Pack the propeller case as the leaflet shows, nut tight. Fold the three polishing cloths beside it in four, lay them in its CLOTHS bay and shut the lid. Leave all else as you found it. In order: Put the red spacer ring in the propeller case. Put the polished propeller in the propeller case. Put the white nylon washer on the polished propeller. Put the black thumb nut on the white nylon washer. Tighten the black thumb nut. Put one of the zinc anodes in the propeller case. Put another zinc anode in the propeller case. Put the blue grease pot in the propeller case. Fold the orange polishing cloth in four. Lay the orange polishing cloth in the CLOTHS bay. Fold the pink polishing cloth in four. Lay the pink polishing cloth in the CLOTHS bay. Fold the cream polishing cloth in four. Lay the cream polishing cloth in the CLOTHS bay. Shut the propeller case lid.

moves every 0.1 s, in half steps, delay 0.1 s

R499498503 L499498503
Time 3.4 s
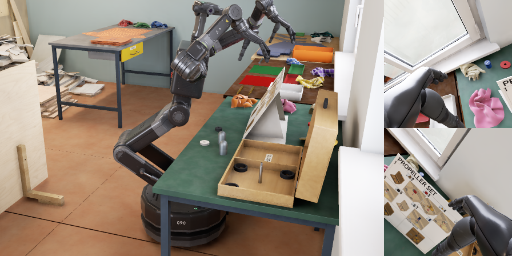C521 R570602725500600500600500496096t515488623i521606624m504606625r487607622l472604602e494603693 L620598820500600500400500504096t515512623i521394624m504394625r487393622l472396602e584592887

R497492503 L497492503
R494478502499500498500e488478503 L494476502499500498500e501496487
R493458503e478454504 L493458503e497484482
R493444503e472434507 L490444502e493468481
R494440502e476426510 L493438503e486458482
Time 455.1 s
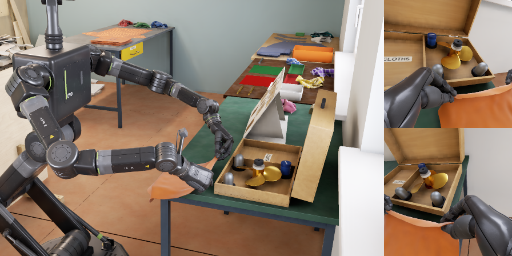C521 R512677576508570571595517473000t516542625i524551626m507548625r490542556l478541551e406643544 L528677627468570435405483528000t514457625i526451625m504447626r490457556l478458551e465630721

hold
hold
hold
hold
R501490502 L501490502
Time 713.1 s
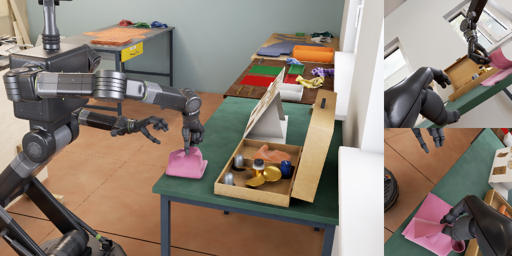C521 R498670624494596473522528594000t513537626i524550625m506551625r490543556l478542551e437596574 L470679683579547461458588520060t515491624i524416625m506416626r490459566l479461560e350668732

Re495550487
Re494550491
Re496550495
Re496550500
R499502503496504500500
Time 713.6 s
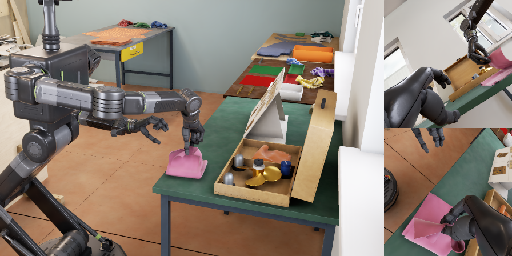C521 R498670624494596473522527594000t513537626i524550625m506551625r490543556l478542551e436608571 L470679683579547461458588520060t515491624i524416625m506416626r490459566l479461560e350668732

R500502506488510498500
R501504514481516497500
R503504518477520496500
R504506522476522494500
R504506520474524495500
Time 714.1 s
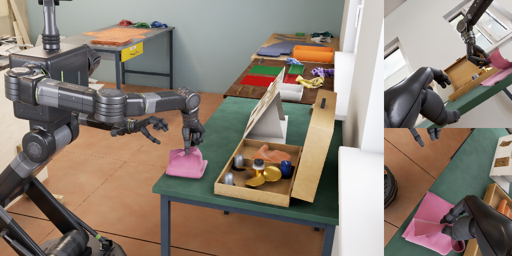C521 R499671626492593464532537587000t513537626i524549625m506551625r490543556l478542551e437609575 L470679683579547461458588520060t515491624i524416625m506416626r490459566l479461560e350668732

R503508518476524492500e511500543
R503508518476524492500e507510545
R502512516477524490500e507512545
R502510516476522488500e506522549
R502510516476520488500e496564549
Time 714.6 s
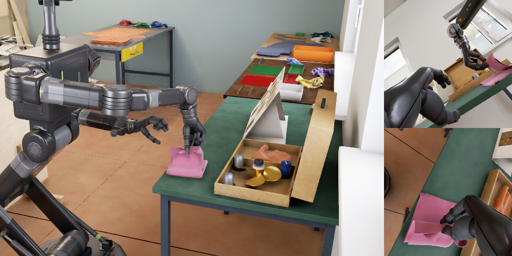C521 R500674630488584447551551569000t513537626i524549625m506551625r490543556l478542551e439609586 L470679683579547461458588520060t515491624i524416625m506416626r490459566l479461560e350668732

R501510514479518489500e487590555
R501508508484516491500e486578551
R501504504487512494500e488546541
R500504500492508497500
hold
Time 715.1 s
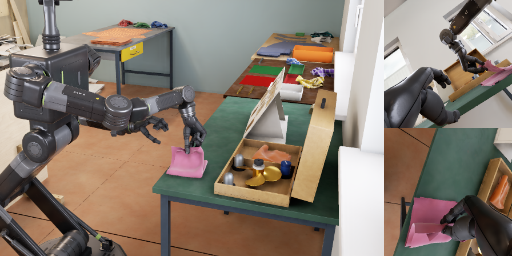C521 R500675633485575436565556552000t513537626i524549625m506551625r490543556l478542551e437625597 L470679683579547461458588520060t515491624i524416625m506416626r490459566l479461560e350668732

hold
hold
hold
Le504496511
Le510494524
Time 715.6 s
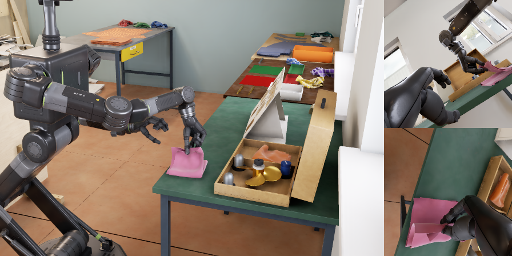C521 R500676633485574435566557550000t513537626i524549625m506551625r490543556l478542551e437625598 L470679683579547461458589520060t515491624i524416625m506416626r490459566l479461560e350668732

Le512492532
Le512492532
Le514490531
Le515490533
Le517490532
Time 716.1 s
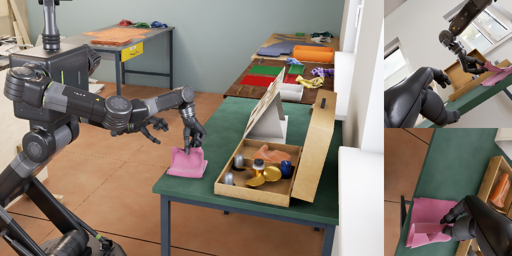C521 R500676633485574435566557550000t513537626i524549625m506551625r490543556l478542551e437625598 L470679683579547461458589520060t515491624i524416625m506416626r490459566l479461560e353666739

Le518490534
Le520490535
Le523488536
Le526486539
Le532484543
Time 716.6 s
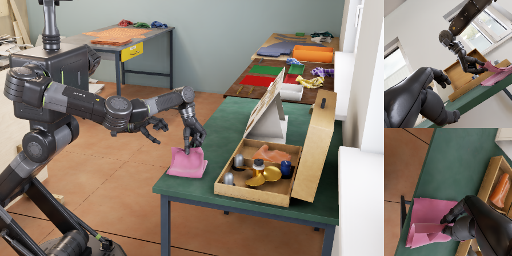C521 R500676633485574435566557550000t513537626i524549625m506551625r490543556l478542551e437625598 L470679683579547461458589520060t515491624i524416625m506416626r490459566l479461560e357664748

Le537482545
Le545478549
Le554472554
Le563468555
L500498496t500495500i500504500m500504500e563472544
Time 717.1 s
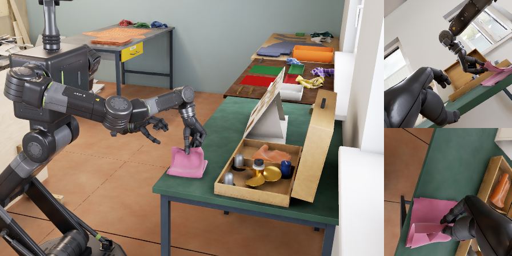C521 R500676633485574435566557550000t513537626i524549625m506551625r490543556l478542551e437625598 L470679683579546461458589520060t515491624i524416625m506416626r490459566l479461560e367659759

L499500486t500489500i500510500m500510500e537490518
L498500473t500487500i500512500m500512500e509512490
L496498458t500489500i500512500m500513500e493530471
L495498450501500502500t500490500i500512500m500513500e489536461
L494498446t500491500i500512500m500513500e488538458
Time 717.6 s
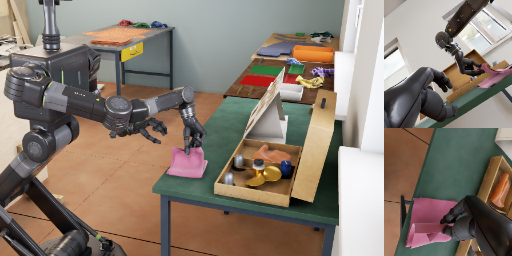C521 R500676633485574435566557550000t513537626i524549625m506551625r490543556l478542551e437625598 L469679677579547461458588520033t515478624i524429625m506430626r490459566l479461560e375658762

L495498448t500491500i500512500m500508500e487534456
L495500448501500502500t500490500i500505500m500506499e488534453
L497498448t500497500i500504500
L495498448t500496500
L495500448501500502500t500498499i500503499m500502499l500500499
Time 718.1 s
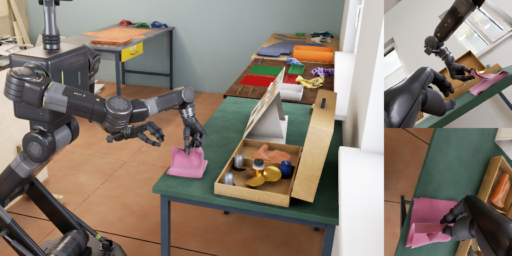C521 R500676633485574435566557550000t513537626i524549625m506551625r490543556l478542551e437625598 L468679664579548462457588521009t515466624i524441626m506442625r490459566l479461560e371668750

L495500448t500499500i500501500m500500501
L494500446t500497499i500502499m500501500
L495500448t501491497i499504498m500504498r500500498l501500498
L497500449501500502500t500499500i500499500m500500499r500500501l501500500
L496500452i500498501m500499501r500500501
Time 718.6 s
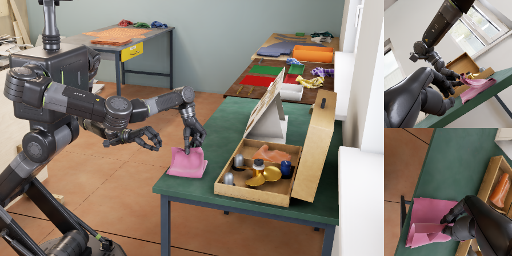C521 R500676633485574435566557550000t513537626i524549625m506551625r490543556l478542551e437625598 L467680652579549462456587521000t516460623i523446624m506445624r490459565l479461558e368674736

L496500458
L496500467l500500501e500508474
L497498477e502504482
Le501502491
hold
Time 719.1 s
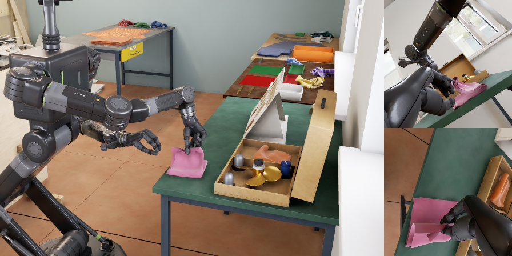C521 R500676633485574435566557550000t513537626i524549625m506551625r490543556l478542551e437625599 L467680643578549462455587521005t515463624i523443625m506442626r490460566l479461560e367677727

hold
hold
R501502502 L499498498
R500506504
R501510508501498502500
R502512510501496502500e504492516
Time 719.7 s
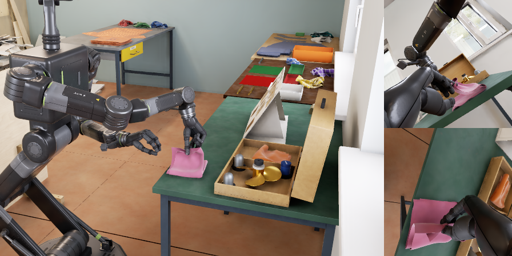C521 R500677634485574435566557550000t513537626i524549625m506551625r490543556l478542551e437625599 L467680643578550462455587521005t515463624i523443625m506442626r490459566l479461560e367677726

R503514512501496504500e503488518
R502514510e503490518
R502516510501496504500e501494519
R501516508501494504500e502496516
R500516506501494504500
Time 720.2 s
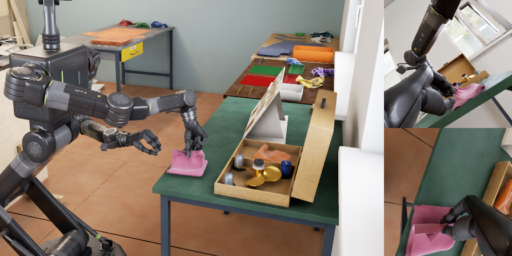C521 R501681637485574435562559552000t513537626i524549625m506551625r490543556l478542551e437623604 L467680643578550462455587521005t515463624i523443625m506442626r490459566l479461560e367677726

R500512506501494504500
R499512503501496504500
R501508502
R500504500501498502500
hold
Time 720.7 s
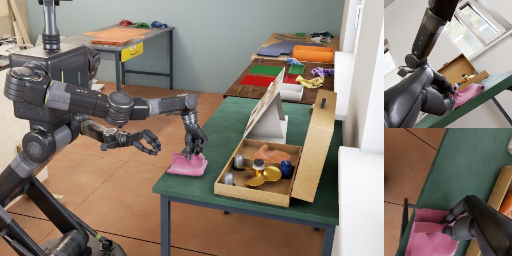C521 R501684639485574435558560555000t513537626i524549625m506551625r490543556l478542551e437624607 L467680643578550462455587521005t515463624i523443625m506442626r490459566l479461560e367677726

R499498498500500500500
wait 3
L502500495e506502500
L505500491e513504499
L506500489503498501500e516506496
L506500489
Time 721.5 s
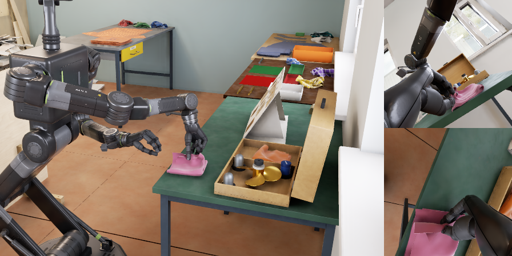C521 R501684639485574435558560555000t513537626i524549625m506551625r490543556l478542551e437624608 L467680643578550462455587521005t515463624i523443625m506442626r490459566l479461560e368678726

L507500486500498500500
L506500487e512504493
L506500489e515504494
L507500491502498499500e513504495
L508500488e512504491
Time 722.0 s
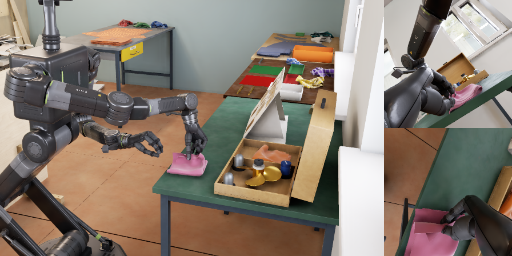C521 R501684639485574435558560555000t513537626i524549625m506551625r490543556l478542551e437624607 L469680640579550463455587521005t515463624i523443625m506442626r490459566l479461560e371679724

L506500487e512504493
L506500487e512504493
L506500489500498500500e512504493
L507500491e512504493
L506500489e512504493
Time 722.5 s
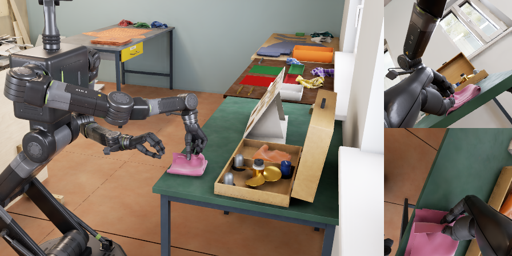C521 R501684639485574435558560555000t513537626i524549625m506551625r490543556l478542551e437624608 L471681638579550465455587521005t515463624i523443625m506442626r490459566l479461560e374680722

L506500489e514504492
L506500487500498500500e514502492
L506500489e514502492
L506498489e514502492
L506500489e512504493
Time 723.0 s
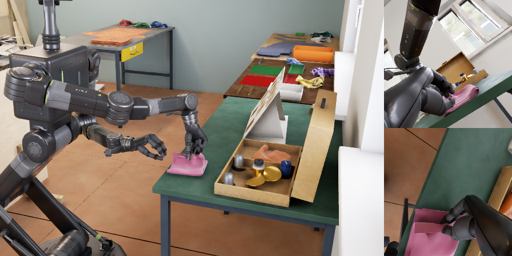C521 R501684639485574435558560555000t513537626i524549625m506551625r490543556l478542551e437623608 L473681635580550466454587520005t515463624i523443625m506442626r490459566l479461560e378681721

L506500489500498500500e514504492
L506500489e514504492
L506500489e514502492
L506500489e515502494
L509500490500498500500e515502494
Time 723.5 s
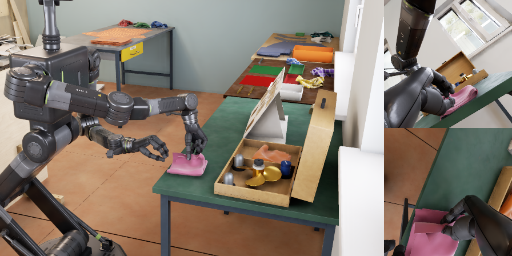C521 R501684639485574435558560555000t513537626i524549625m506551625r490543556l478542551e437624607 L475682633580550467454587519005t515463624i523443625m506442626r490459566l479461560e381682719

L509500490e515502494
L507500491e515502494
L507500491e516502498
L510500492e516502498
L510500494e516500498
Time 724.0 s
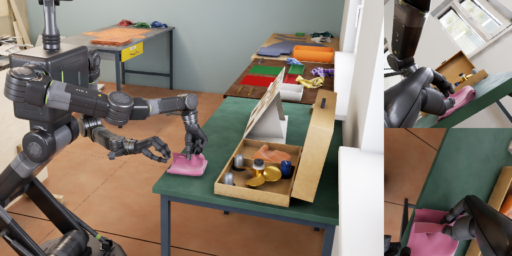C521 R501684639485574435558560555000t513537626i524549625m506551625r490543556l478542551e437624608 L477682631580550467454587519005t515463624i523443625m506442626r490459566l479461560e385682718

L510500494e516500498
L509498496e517500500
L509500496e517500500
L511500496503498501500e517500500
L510500494e519500499
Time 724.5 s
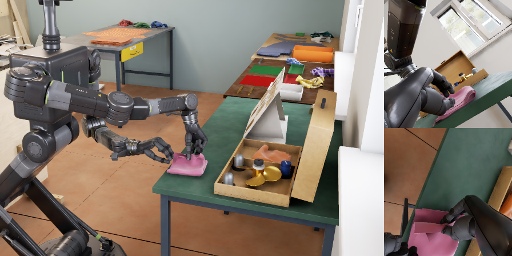C521 R501684639485574435558560555000t513537626i524549625m506551625r490543556l478542551e437624608 L480682630580550467454587519005t515463624i523443625m506442626r490459566l479461560e389682717

L511498496500500500500e517500500
L509498496e516498502
L511498496e518498502
L509500496
L510500498
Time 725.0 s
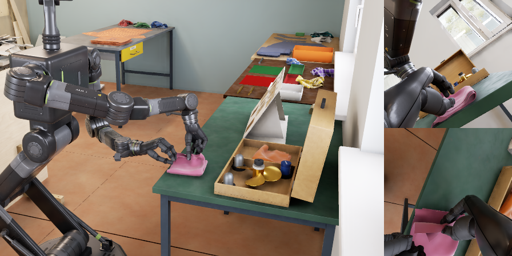C521 R501684639485574435558560555000t513537626i524549625m506551625r490543556l478542551e437623608 L483683629580550468454587519005t515463624i523443625m506442626r490459566l479461560e394682717

L511498500
L510498503
L507500506
L506500509
L504498509
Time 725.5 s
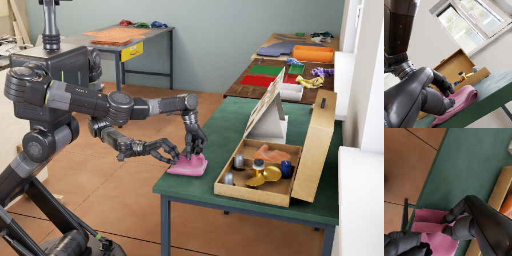C521 R501684639485574435558560555000t513537626i524549625m506551625r490543556l478542551e437624608 L486683629580550468454586519005t515463624i523443625m506442626r490459566l479461560e396682718

L504498509
L502498510e491500504
L503498512e488500503
L502498510
L502498510
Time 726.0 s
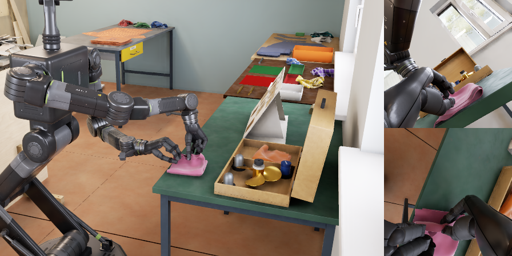C521 R501684639485574435558560555000t513537626i524549625m506551625r490543556l478542551e437624608 L487683632580550468453586519005t515463624i523443625m506442626r490459566l479461560e394682719

L502500510
L503500512
L503498512
L502498510
L501498508
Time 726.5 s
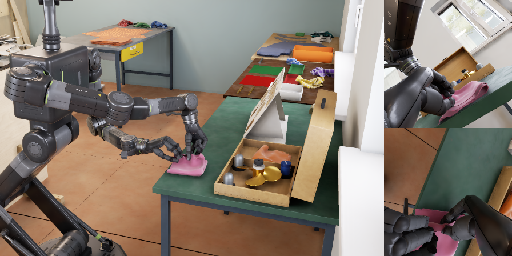C521 R501684639485574435558560555000t513537626i524549625m506551625r490543556l478542551e437624608 L488683635580550468453586519005t515463624i523443625m506442626r490459566l479461560e395681721

L502500510
L502500510
L503500512
L500498511
L500498511
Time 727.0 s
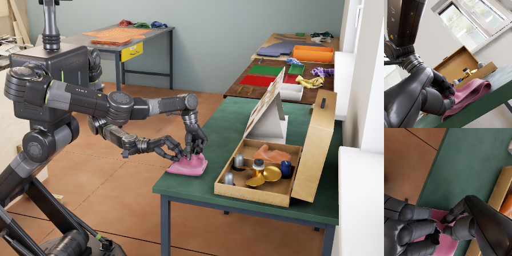C521 R501684639485574435558560555000t513537626i524549625m506551625r490543556l478542551e437624608 L489684638580550468453586519005t515463624i523443625m506442626r490459566l479461560e395681724

L502498510
L502500510
L503500512
L501500513
L502498510
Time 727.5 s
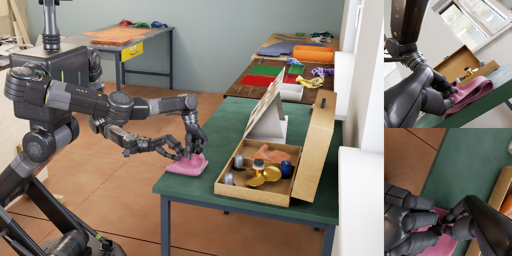C521 R501684639485574435558560555000t513537626i524549625m506551625r490543556l478542551e437624608 L490684641580550468453586519005t515463624i523443625m506442626r490459566l479461560e395680726

L502498510
L502498510
L502500510
L502500510
L503500512
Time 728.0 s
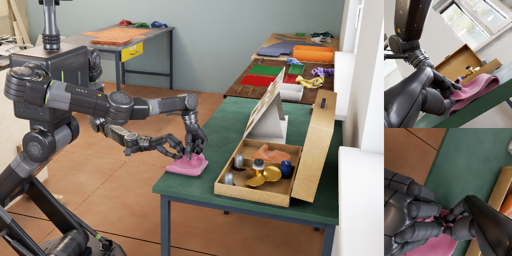C521 R501684639485574435558560555000t513537626i524549625m506551625r490543556l478542551e437624607 L491684644580550468453586519005t515463624i523443625m506442626r490459566l479461560e395679728

L500498511
L499498509
L500498506
hold
hold
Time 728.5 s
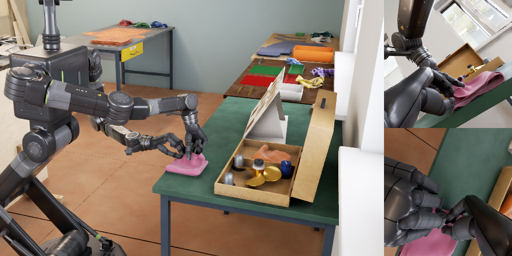C521 R501684639485574435558560555000t513537626i524549625m506551625r490543556l478542551e437624607 L491684647580550468453586519005t515463624i523443625m506442626r490459566l479461560e395679731

hold
hold
hold
L497498497
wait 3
L491496506
L485492512
